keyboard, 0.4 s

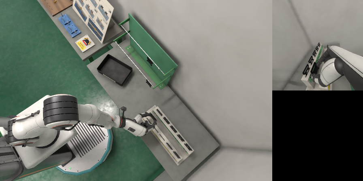R 104 1075 129, 67 57 48, 60 -2 -80, 18, tips 22 38 177, 22 93 178, 10 62 94, -14 59 84, -31 58 76. Base. Camera 1186, 0 96 28, 100 0 0

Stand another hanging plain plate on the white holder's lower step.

> d43 f20 s79 i3 l4 x15
